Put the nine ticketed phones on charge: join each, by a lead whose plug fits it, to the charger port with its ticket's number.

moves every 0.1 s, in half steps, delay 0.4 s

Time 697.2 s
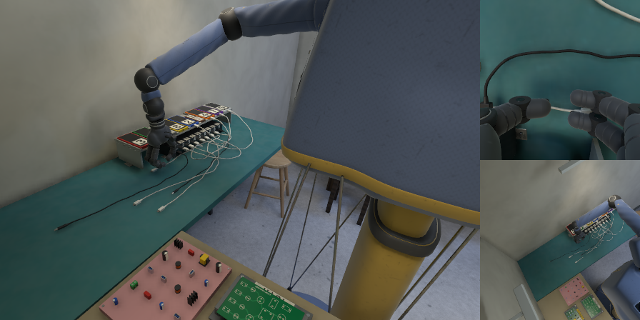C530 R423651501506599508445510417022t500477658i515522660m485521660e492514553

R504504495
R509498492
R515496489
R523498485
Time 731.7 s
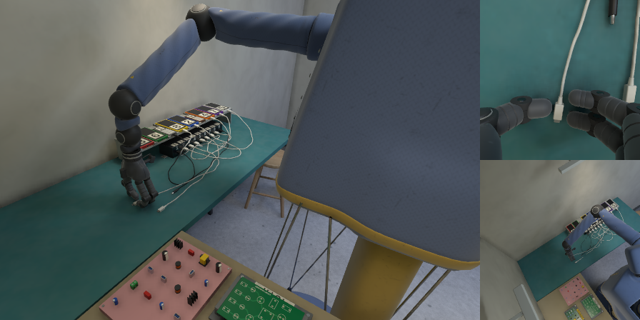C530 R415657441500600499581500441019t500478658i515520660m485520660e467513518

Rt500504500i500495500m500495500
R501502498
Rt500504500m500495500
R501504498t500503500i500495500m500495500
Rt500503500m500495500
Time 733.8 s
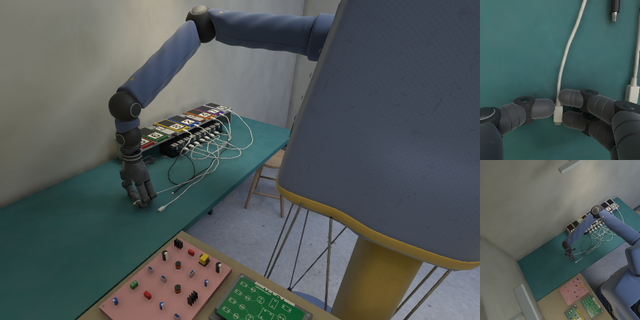C530 R415658440500600499581500441005t500483658i515507660m485513660e466515517

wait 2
R501490498
R502480501500502500500
R502466507500506500500
R504452514500512500500
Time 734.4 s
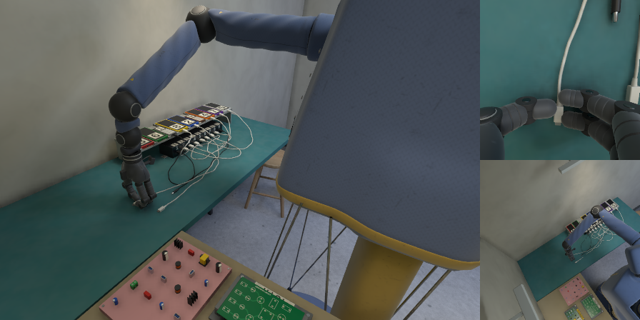C530 R415658440500600499581500441003t500484658i515507660m485513660e466515517

R507444529500522500500
R508444543500532497500
R508446556500542497500e534476556
R509454562498548499500e537484559
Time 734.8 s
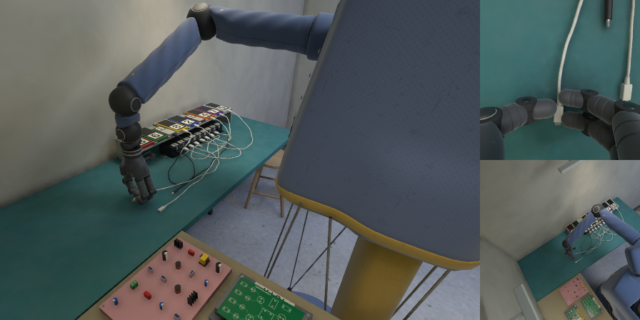C530 R416651443500600499578500437003t500484658i515507660m485513660e468511521

R509460562497552497500e540494562
R509466565497554497500e541500560
R509472565498552499500
R507474563498552499500
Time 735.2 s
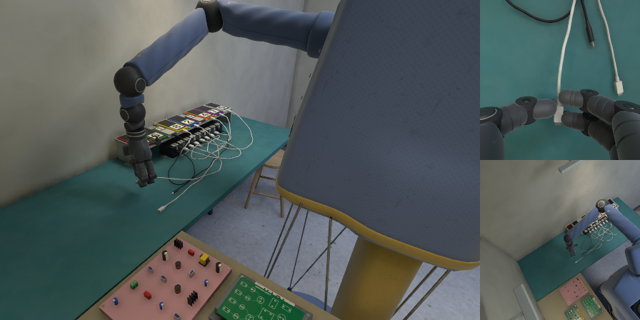C530 R417640455500600498555498416003t500484658i515507660m485513660e476505533

R509480565498554499500
R508484566498554499500
R506488565498552499500e543510549
R505490563498550499500e541510544
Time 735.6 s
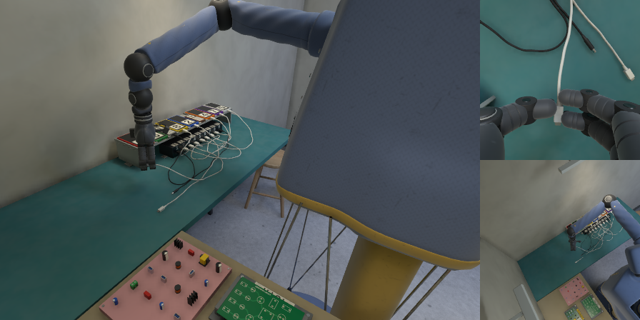C530 R419634467500600496522496402003t500484658i515507660m485513660e483505544

R500494562500548500500e538512539
R498500558500542500500e533512532
R492504548500532500500
R485506540500524500500
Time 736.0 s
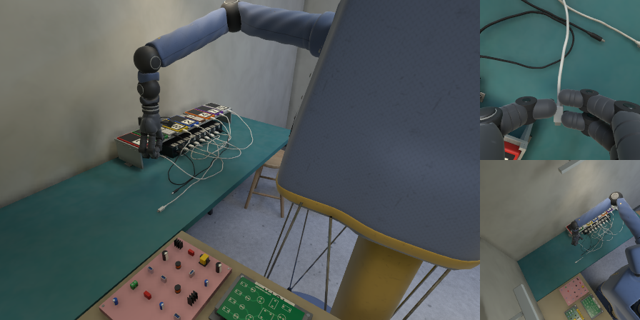C530 R420631484498600494476494403003t500484658i515507660m485513660e496507558

R485508527500514500500
R489506517500506500500
R495502506502502501500
R500500500
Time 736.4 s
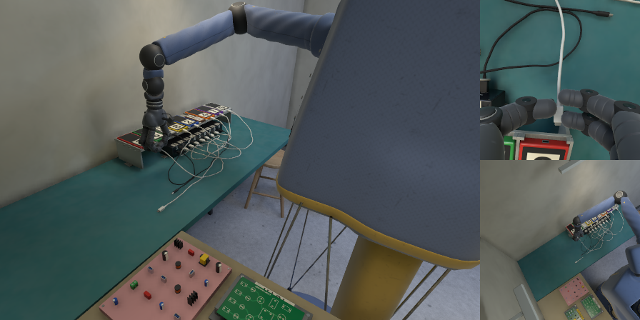C530 R418632496497600494451493413003t500484658i515507660m485513660e501509564

hold
hold
R498498499499500502500
R496498499
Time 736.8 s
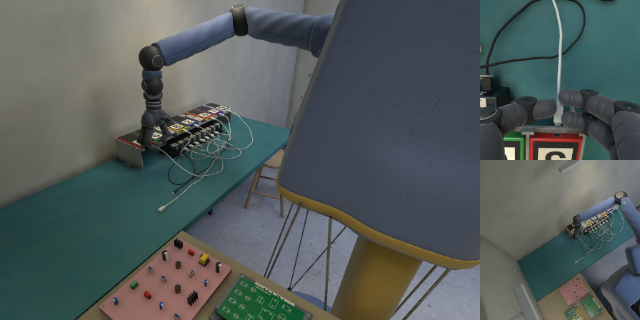C530 R417633499496600494449493414003t500484658i515507660m485513660e502510564

R493498502499498502500
R489496504
R489496504499498502500
R489498504
R492500504
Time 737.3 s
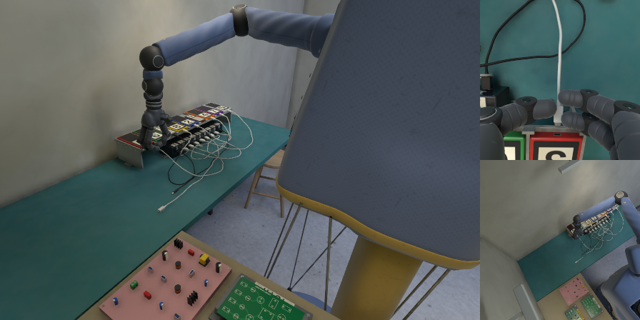C530 R416633499496600494449492414003t500484658i515507660m485513660e502511564

R493502502
R494502501
R496502499
R496500499
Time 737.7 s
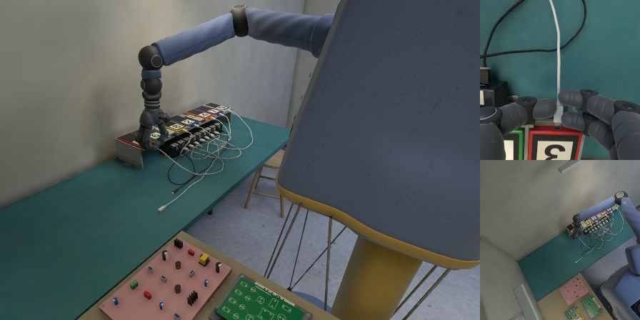C530 R414633501495600493450491414003t500484658i515507660m485513660e502511564

R497500500
R496500502
R495498503
R492496504
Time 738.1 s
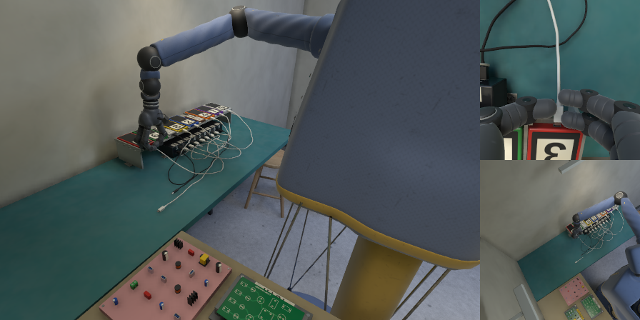C530 R412635501495600493450491414003t500484658i515507660m485512659e501512564

R491496505
R489498504
R489498504
R491496505
